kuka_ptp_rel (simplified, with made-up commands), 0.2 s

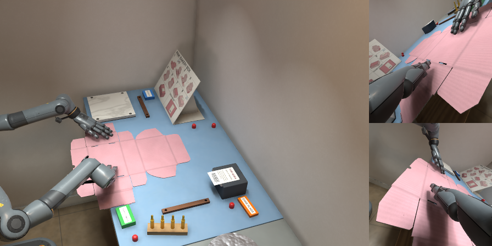R joints 19 41 -36 103 71 -60 -39, 502 -105 845, -3 7 -100, 27 96 6, 29, tips 58 103 74, 33 143 97, 6 154 100, -22 144 97. L joints -11 13 -3 116 28 -66 -20, 484 246 843, 5 -6 -100, -91 42 -7, 29, tips 58 -103 74, 33 -142 97, 6 -155 99, -22 -144 97. Torso joints 729. Base. Camera 425 -1267 2059, 27 75 -60, 95 -31 4

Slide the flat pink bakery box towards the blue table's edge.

R: GRIP(13.8)
L: GRIP(14.0)
